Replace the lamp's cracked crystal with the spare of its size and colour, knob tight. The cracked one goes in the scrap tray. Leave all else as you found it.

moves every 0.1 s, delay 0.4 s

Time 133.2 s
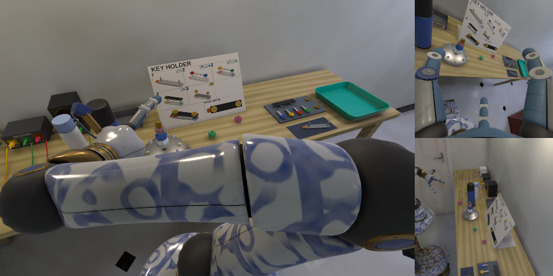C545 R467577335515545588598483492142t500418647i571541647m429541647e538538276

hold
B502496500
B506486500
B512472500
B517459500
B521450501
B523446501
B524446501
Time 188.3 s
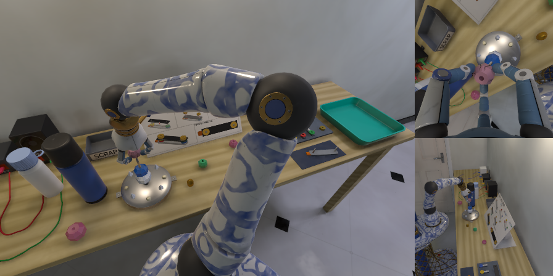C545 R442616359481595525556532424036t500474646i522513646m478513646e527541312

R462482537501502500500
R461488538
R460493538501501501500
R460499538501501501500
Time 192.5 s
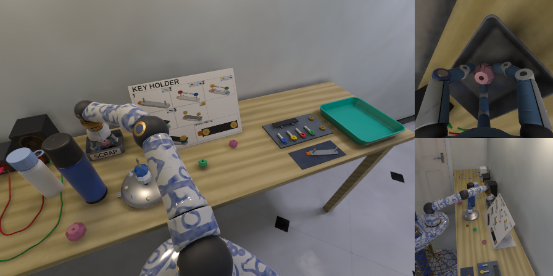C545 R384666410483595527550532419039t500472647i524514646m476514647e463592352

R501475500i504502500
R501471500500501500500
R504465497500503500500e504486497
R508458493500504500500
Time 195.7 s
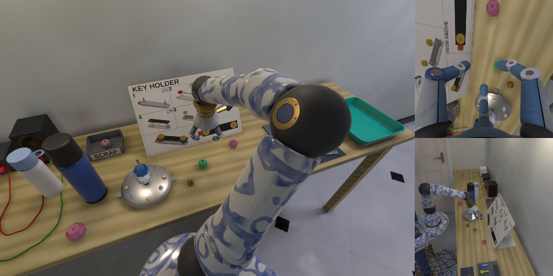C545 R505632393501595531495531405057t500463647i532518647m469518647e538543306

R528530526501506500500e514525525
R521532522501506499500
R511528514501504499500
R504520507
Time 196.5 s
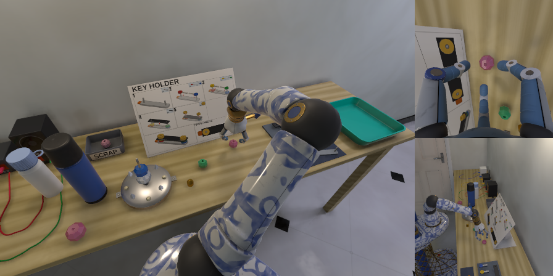C545 R531655411506595530479530407057t500463647i532518647m469518647e548559322

hold
hold
R500507501t500504500i498499500m503498500
R500514503t500506500i496498500m505497500
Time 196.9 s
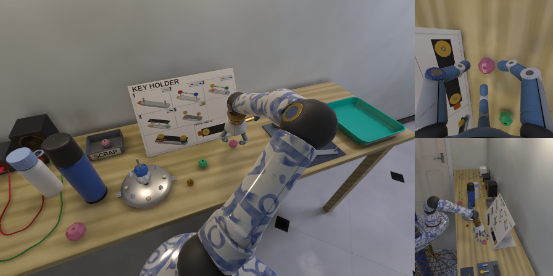C545 R531656411507595530479531407057t500463647i532518647m469518647e548559323

R500518503t500506500
R501518502t500506500i496498500m505497500
R500516501t500506500i496498500m505497500
R500513500t500506500i496497500m505497500
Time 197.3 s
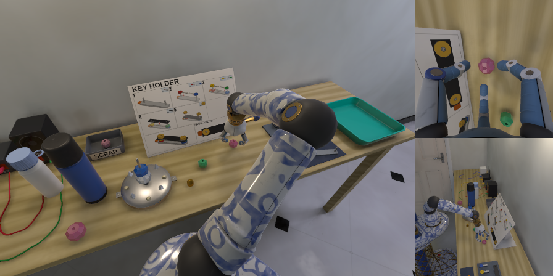C545 R531659412507595530478531407052t500467647i530517646m471517647e548561324

R500508500t500506500i496497500m505497500
Rt500501500i496497500m505497500
Ri496498500m500500499
Rt500504498i497499499m504498498
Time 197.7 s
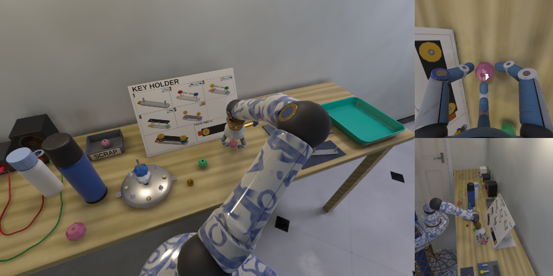C545 R531666412507595530479531407041t500473647i526515646m476514647e548563327

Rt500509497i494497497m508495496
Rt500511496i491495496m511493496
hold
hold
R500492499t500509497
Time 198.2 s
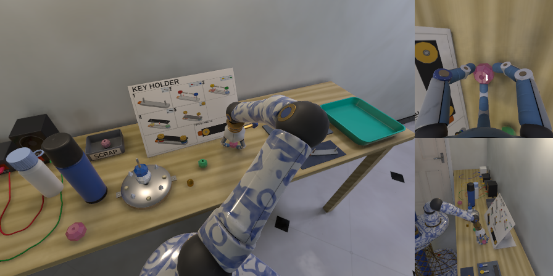C545 R531667412507595530479531407035t500475647i523513646m478513646e548564328

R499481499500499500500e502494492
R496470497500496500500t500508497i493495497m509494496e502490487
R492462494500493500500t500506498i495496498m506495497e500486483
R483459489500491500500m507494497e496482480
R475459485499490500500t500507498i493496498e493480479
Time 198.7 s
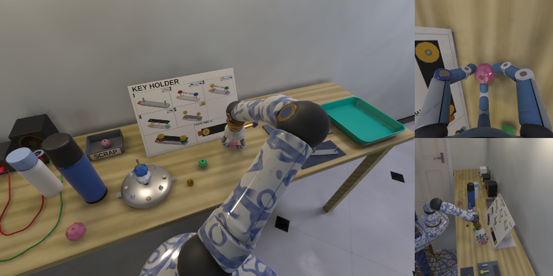C545 R531663412507595530479531407033t500476646i522513646m479513647e549562326

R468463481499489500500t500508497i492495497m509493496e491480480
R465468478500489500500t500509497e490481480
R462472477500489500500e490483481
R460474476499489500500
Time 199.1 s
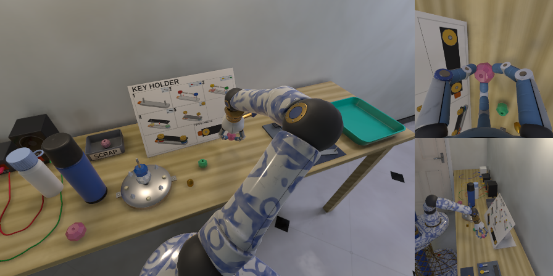C545 R523644407503595531492531405033t500476647i522513646m479513646e547555318

R459476475499489500500
R458478474499489500500
R457480473499489501500
R457482474499489501500
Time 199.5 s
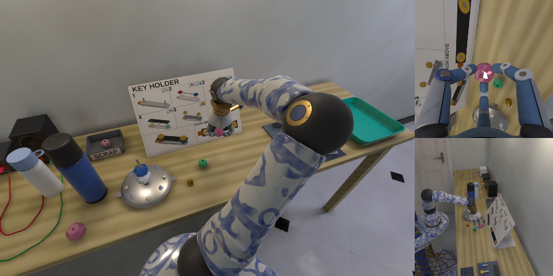C545 R509634398499595531506531405033t500476647i522513646m479513646e542547309

R456483474499489501500
R456484473500489500500
R456486473500489500500
R455488473499489501500
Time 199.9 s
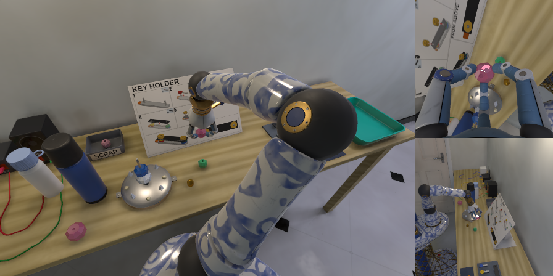C545 R488624386493595530523531408033t500476647i522513646m479513646e537542303

R455489473499489501500
R455491473499489501500
R454493472500488501500e486496503
R455496472500489501500e482495503
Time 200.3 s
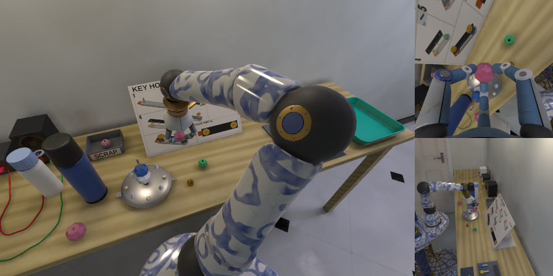C545 R470618374489595529537531413033t500476647i522513646m479513646e533539300

R459502474499490500500e481495504
R465508479499491501500e482496506
R478513488500494501500
R492514495500497501500t500508497i492494496m508492496
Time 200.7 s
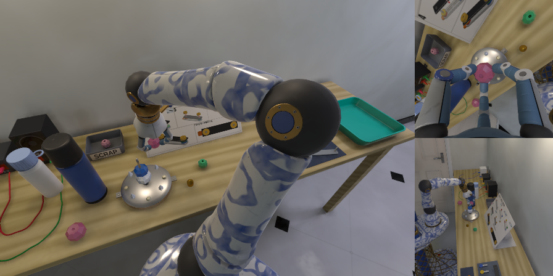C545 R453616363485595527549531419033t500476647i522513646m479513646e527537301

R499510499
hold
hold
Rt500506498i496496498m506495497
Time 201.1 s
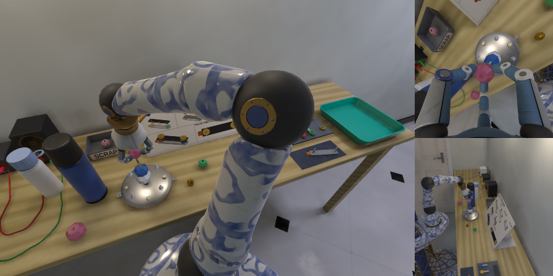C545 R443621357482595525557531424033t500476647i522513646m479512646e521536303

hold
hold
R500501500
R500502500500502500500
R500503500500505500500
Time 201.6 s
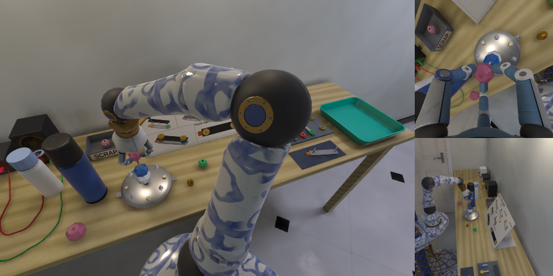C545 R443622357481595525556531424033t500476647i522513646m479512646e521536303

R499503500500508500500
R499503499500510500500
R499503499500509500500
R500503500500507500500
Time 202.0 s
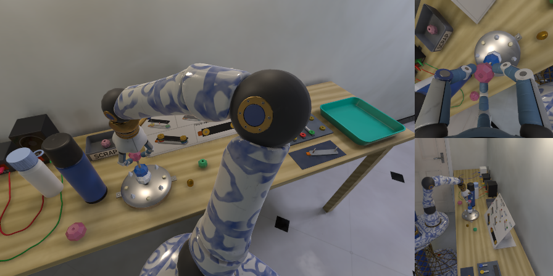C545 R443623357482595526554531422033t500476647i522513646m479512646e520535302

R500502500500504500500
hold
hold
R501507500
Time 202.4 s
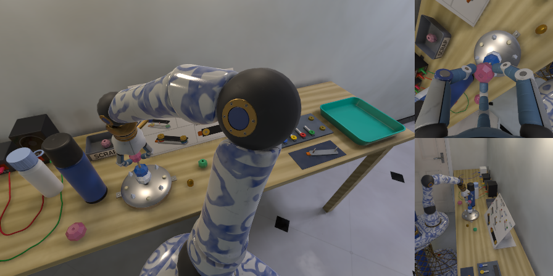C545 R443624357486595528544531416033t500476647i522512646m479512646e515534300

R501516500e489498498
R500520500
R500519499t500508497i495496498m506494497
R500515500
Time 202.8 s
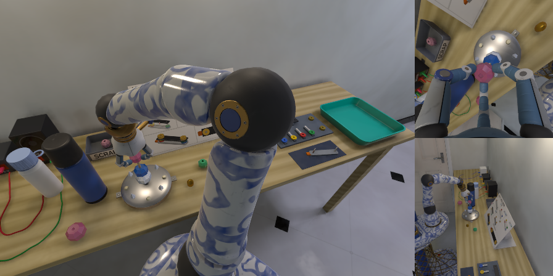C545 R443624357486595528542531415033t500476647i522512646m479512646e514533299

R500509500i494495497m507493497
R500504500t500508497i493494497
Rt500509497m508492497
hold
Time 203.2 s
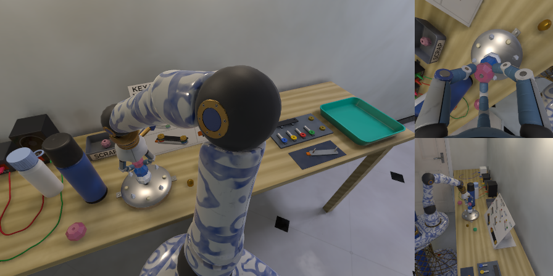C545 R443633357486595528542531415033t500476647i522513646m479512646e509533299

hold
Rt500504498i496497498m504496498
Rt500500499i499500500m500500499
R500501500t500499500i501501500m499501500
